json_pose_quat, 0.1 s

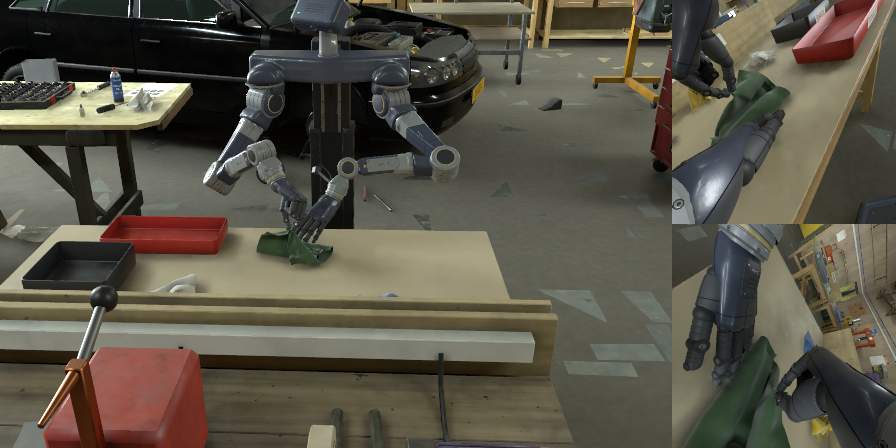R 500 -85 914, 40 -10 -91, 24 97 0, 0, tips 15 40 123, 16 54 124, 7 45 63, -11 43 56, -22 42 51. L 358 -31 818, -11 -14 -98, -82 57 1, 30, tips 55 -104 75, 27 -143 97, 4 -153 102, -18 -145 97, -39 -123 85. Base. Camera 2239 151 1744, -90 -5 -43, -6 100 -1
{"right": {"position": [0.500, -0.085, 0.914], "rotation": [0.211, 0.116, 0.970, -0.027], "gripper": 0.000, "thumb": [0.015, 0.040, 0.123], "index": [0.016, 0.054, 0.124], "middle": [0.007, 0.045, 0.063], "ring": [-0.011, 0.043, 0.056], "little": [-0.022, 0.042, 0.051]}, "left": {"position": [0.358, -0.031, 0.818], "rotation": [0.079, 0.465, -0.881, 0.037], "gripper": 0.030, "thumb": [0.055, -0.104, 0.075], "index": [0.027, -0.143, 0.097], "middle": [0.004, -0.153, 0.102], "ring": [-0.018, -0.145, 0.097], "little": [-0.039, -0.123, 0.085]}, "base": [0.000, 0.000, 0.000]}

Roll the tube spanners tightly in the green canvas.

{"right": {"thumb": [0.019, 0.064, 0.112], "index": [0.021, 0.031, 0.112], "middle": [0.007, 0.044, 0.064], "ring": [-0.011, 0.043, 0.055]}, "left": {"rotation": [0.079, 0.465, -0.881, 0.038], "middle": [0.004, -0.154, 0.100]}}
